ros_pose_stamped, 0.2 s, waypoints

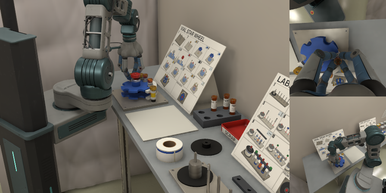R 379 -21 90, 0 0 -100, 97 24 1, 19, tips 0 -18 157, 19 0 157, 0 19 157, -19 0 157. Base. Camera -757 -1177 687, 66 63 -40, 68 -73 -4
pose: {position: {x: 0.3786, y: -0.0207, z: 0.0899}, orientation: {x: 0.616, y: 0.788, z: 0.003, w: 0.001}}
gripper: {position: 0.0186}
thumb: {thumb_x: 0.0000, thumb_y: -0.0185, thumb_z: 0.1572}
index: {index_x: 0.0187, index_y: 0.0000, index_z: 0.1573}
middle: {middle_x: 0.0000, middle_y: 0.0191, middle_z: 0.1572}
ring: {ring_x: -0.0189, ring_y: 0.0000, ring_z: 0.1574}
base: {forward: 0.0000, left: 0.0000, turn_left: 0.000}

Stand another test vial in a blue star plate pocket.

pose: {position: {x: 0.3786, y: -0.0207, z: 0.0900}, orientation: {x: 0.616, y: 0.788, z: 0.003, w: 0.001}}
gripper: {position: 0.0250}
thumb: {thumb_x: 0.0000, thumb_y: -0.0229, thumb_z: 0.1573}
index: {index_x: 0.0231, index_y: 0.0000, index_z: 0.1574}
middle: {middle_x: 0.0000, middle_y: 0.0234, middle_z: 0.1574}
ring: {ring_x: -0.0232, ring_y: 0.0000, ring_z: 0.1575}
